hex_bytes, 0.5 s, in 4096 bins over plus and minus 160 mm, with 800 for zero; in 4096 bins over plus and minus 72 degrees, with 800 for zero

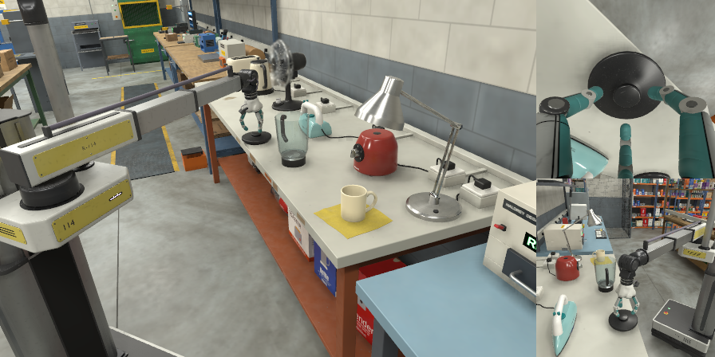R -102 618 1830, 5 99 9, -48 -6 87, 72, tips 0 -44 146, 38 22 146, -38 22 146. Camera 1590, -3 44 90, 100 7 0

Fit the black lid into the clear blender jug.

7E78477FC7F97F57F27D5800800800800800800800800800
